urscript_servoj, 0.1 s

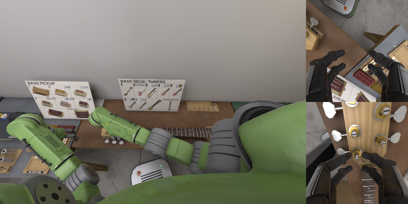R joints -49 0 63 29 129 130 -155, 367 116 69, -9 -19 -98, 92 -40 0, 23, tips 18 -20 147, 18 20 146, -18 19 146, -18 -19 146. L joints 35 -23 67 69 119 149 17, 385 412 134, 0 0 -100, -39 92 0, 55, tips 19 36 147, 18 -36 147, -18 -36 147, -18 35 147. Torso joints 845. Base. Head -16 57. Camera 99 -17 798, 52 -15 -84, -28 -96 0
servoj([-0.8631, 0.0023, 1.1063, 0.4992, 2.2580, 2.2740, -2.6993]) # right
rq_move(208) # right
set_thumb([0.018, -0.020, 0.147]) # right
set_index([0.018, 0.020, 0.146]) # right
set_middle([-0.018, 0.019, 0.146]) # right
set_ring([-0.018, -0.019, 0.146]) # right
servoj([0.6123, -0.4032, 1.1703, 1.2063, 2.0782, 2.6029, 0.2947]) # left
rq_move(143) # left
set_thumb([0.019, 0.036, 0.147]) # left
set_index([0.018, -0.036, 0.147]) # left
set_middle([-0.018, -0.036, 0.147]) # left
set_ring([-0.018, 0.035, 0.147]) # left
set_torso([0.845])
set_base([0.000, 0.000, 0.0000])
set_head([-0.2794, 0.9951])

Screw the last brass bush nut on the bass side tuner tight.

servoj([-0.8632, 0.0109, 1.0844, 0.5030, 2.2688, 2.2559, -2.6862]) # right
rq_move(248) # right
set_thumb([0.018, -0.014, 0.147]) # right
set_index([0.018, 0.015, 0.146]) # right
set_middle([-0.018, 0.015, 0.146]) # right
set_ring([-0.018, -0.014, 0.146]) # right
servoj([0.6122, -0.4020, 1.1695, 1.2056, 2.0786, 2.6026, 0.2950]) # left
set_index([0.018, -0.035, 0.146]) # left
set_base([0.000, 0.000, -0.0002])
